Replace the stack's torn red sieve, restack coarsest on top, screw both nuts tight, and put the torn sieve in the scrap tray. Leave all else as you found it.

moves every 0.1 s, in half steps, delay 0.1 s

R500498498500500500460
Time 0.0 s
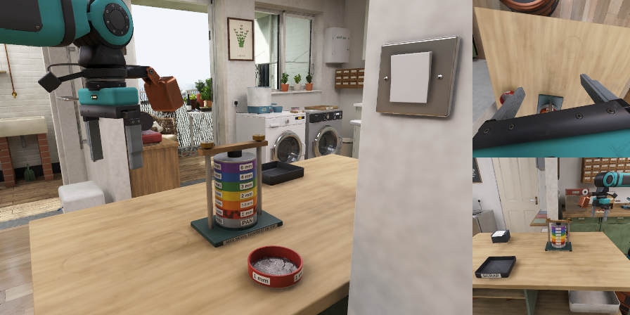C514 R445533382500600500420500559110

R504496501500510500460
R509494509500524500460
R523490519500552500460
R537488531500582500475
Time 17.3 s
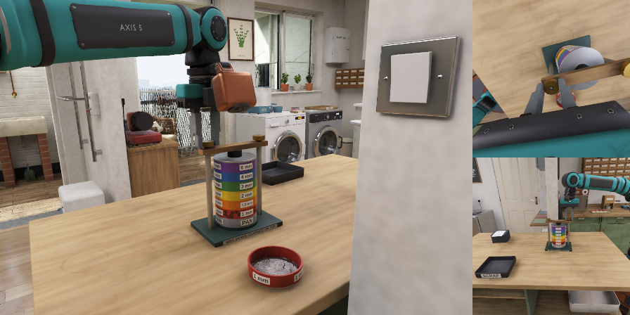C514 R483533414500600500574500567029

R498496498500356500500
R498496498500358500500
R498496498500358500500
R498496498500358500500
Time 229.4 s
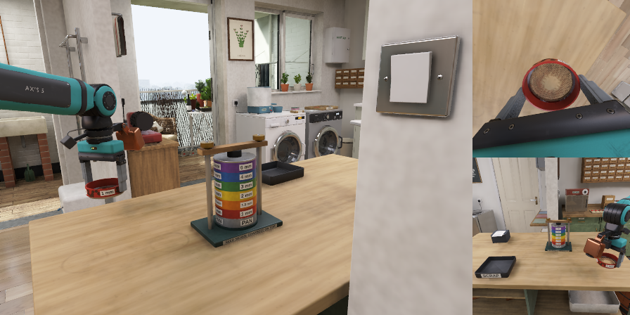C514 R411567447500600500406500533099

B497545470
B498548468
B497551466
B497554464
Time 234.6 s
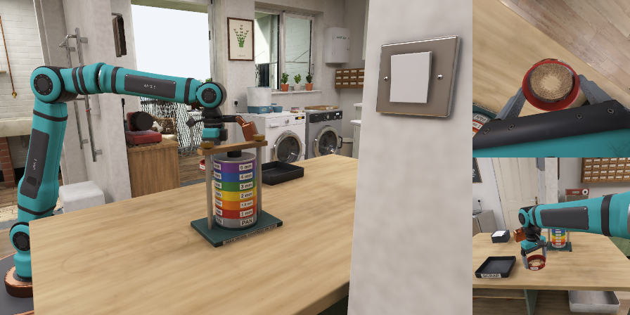C514 R480567499500600500518500598099

R509498505
R524498513500498498500
R550500523
R574502534500496498500
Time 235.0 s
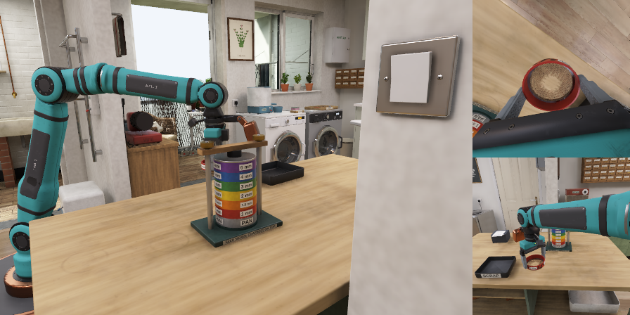C514 R484567500500600500517500599099

R595504543500496500500
R610506549502494500500
R617504552
R619504553502494500500
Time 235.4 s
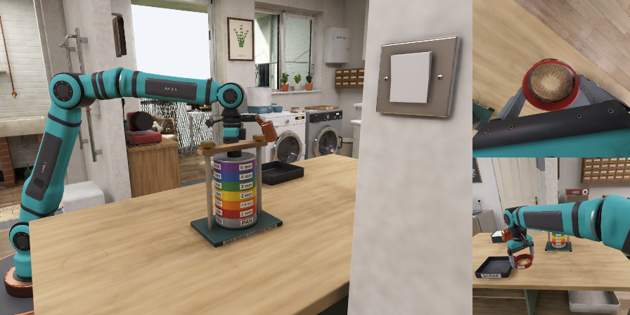C514 R501568508500600500514500599099

R619504553500494498500
R617506554500494498500
R610506551500496498500
R600504546500496500500
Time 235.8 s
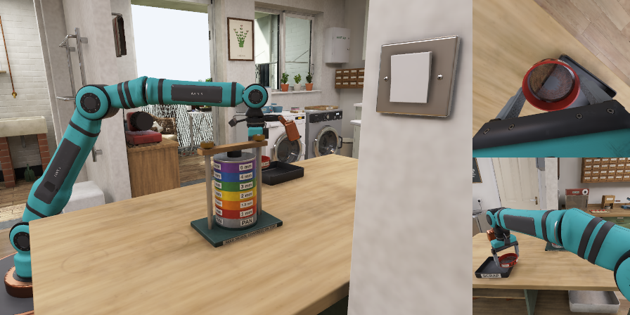C514 R521570517500600500511500599099

R578502535
R552500523
R526498512
hold
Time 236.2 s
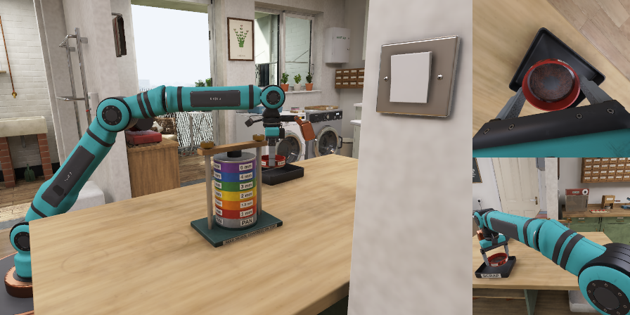C514 R532571522500600500510500600099

hold
hold
R498496500
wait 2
R501504504
R505516505
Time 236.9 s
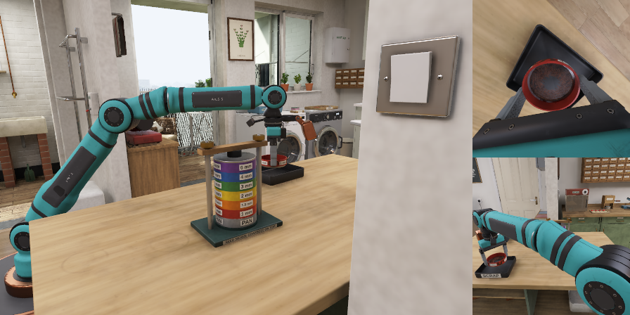C514 R533571522500600500510500600099

R505536507500498500500
R503548504
R498548502
R498538500
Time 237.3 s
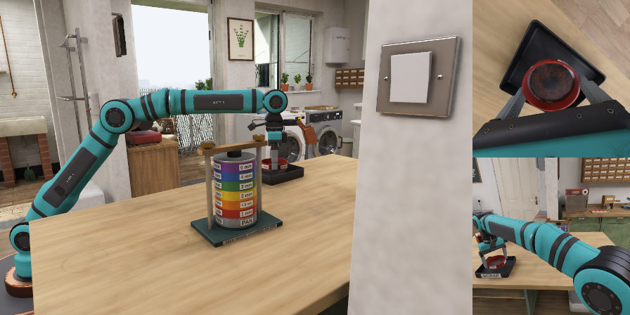C514 R534577523500600500509500600099

R496522499
hold
hold
hold
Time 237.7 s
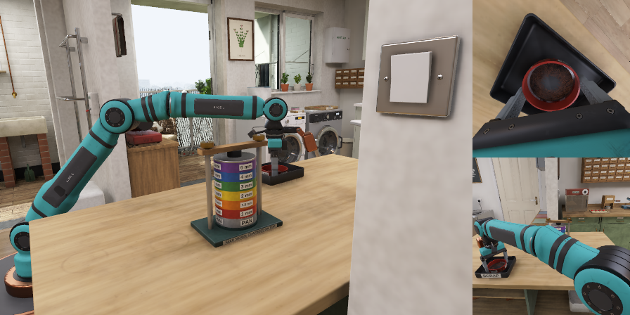C514 R534581523500600500509500600099

R498496500
hold
hold
R498496500500500498511
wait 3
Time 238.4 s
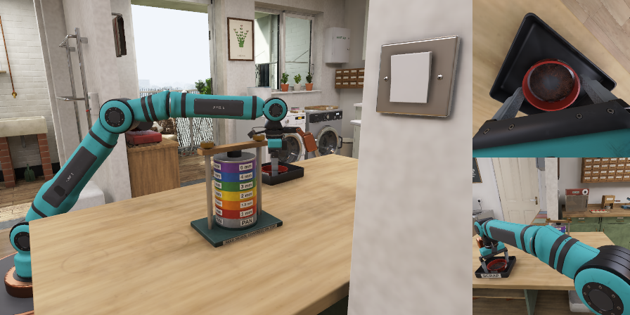C514 R534581523501600500509500600110

R496496499
R496486499
R496470499
R498444500
R496422501
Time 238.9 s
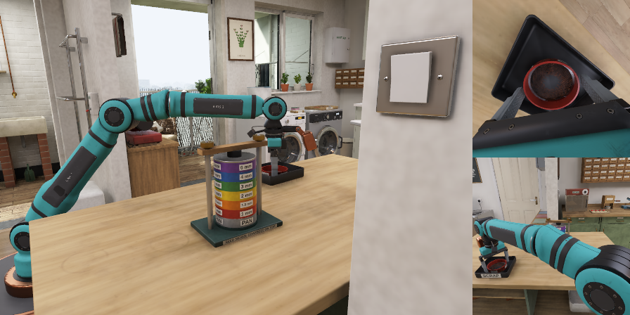C514 R534579523501600500509500600110

R492404499
R480396499
R455394498
R429396500
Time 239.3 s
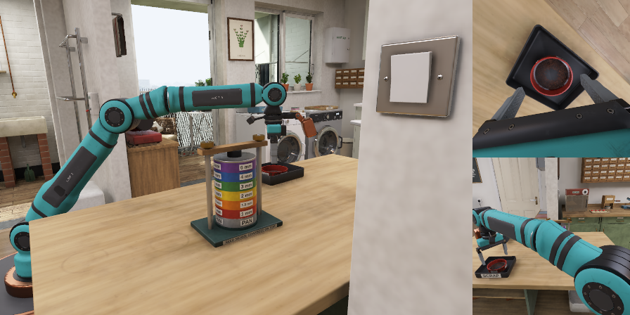C514 R532564523501600500509500600110

R405400502
R395404501
R399414500
R409426501
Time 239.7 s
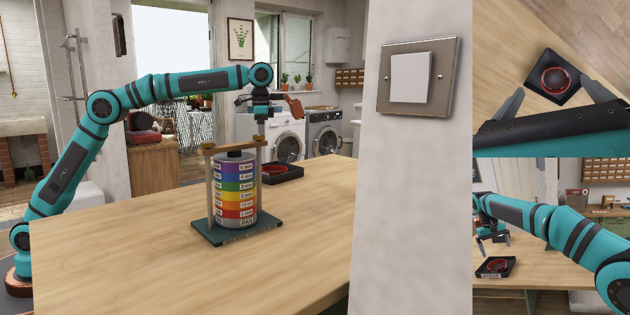C514 R518548523501600500509500600110

R431444500
R452460501
R474478500
R486488500
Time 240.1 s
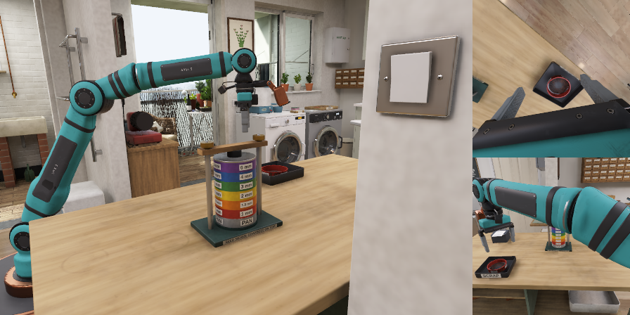C514 R507540523501600500509500600110

hold
hold
hold
hold
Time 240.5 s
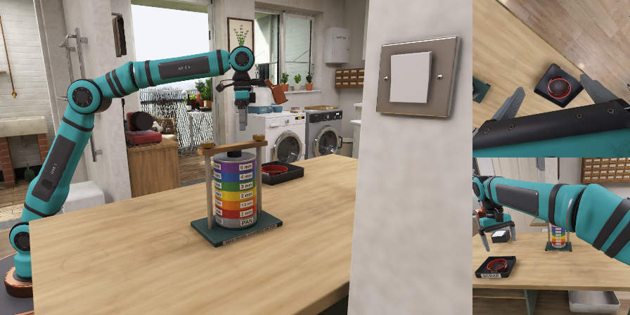C514 R506539523501600500509500600110

hold
hold
hold
hold
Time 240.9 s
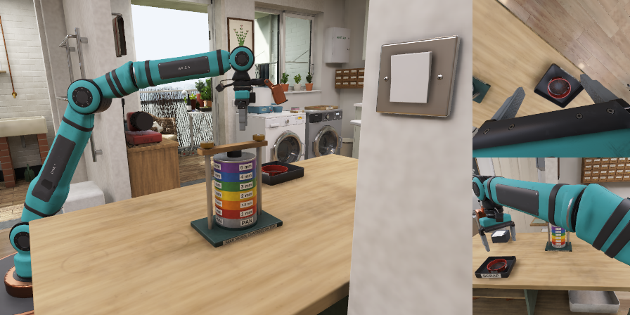C514 R506539523501600500509500600110

hold
hold
hold
hold
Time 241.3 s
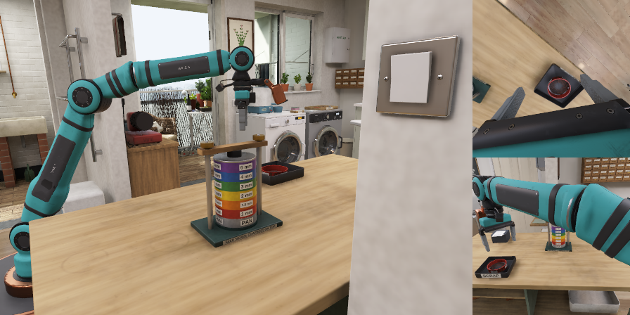C514 R506539523501600500509500600110

done
